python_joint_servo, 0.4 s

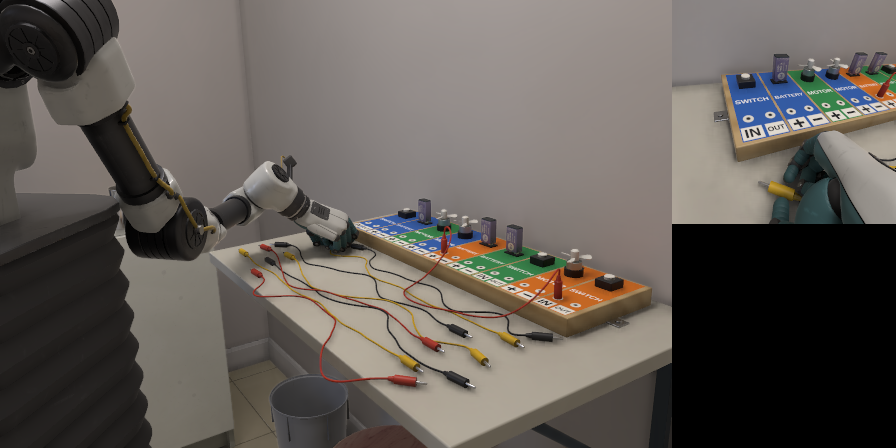R joints 27 -2 61 -42 -63 106, 609 -310 858, 48 4 -88, 9 -100 0, 8, tips 17 30 107, 18 63 108, 7 44 75, -10 40 66, -22 39 59. Torso joints 412. Base. Camera -570 -655 1261, 92 27 -28, 26 -96 -5
arm.servo_j([0.474, -0.031, 1.070, -0.727, -1.099, 1.853])
arm.gripper.move(0.008)
arm.move_thumb(0.017, 0.030, 0.107)
arm.move_index(0.018, 0.063, 0.108)
arm.move_middle(0.007, 0.044, 0.075)
arm.move_ring(-0.010, 0.040, 0.066)
arm.move_little(-0.022, 0.039, 0.059)
torso.move(0.412)
base.move(0.000, 0.000, 0.000)

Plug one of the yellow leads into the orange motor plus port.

arm.servo_j([0.476, -0.030, 1.060, -0.728, -1.093, 1.858])
arm.gripper.move(0.000)
arm.move_thumb(0.017, 0.035, 0.107)
arm.move_index(0.018, 0.056, 0.108)
arm.move_middle(0.006, 0.044, 0.075)
arm.move_ring(-0.010, 0.040, 0.065)
arm.move_little(-0.021, 0.039, 0.059)
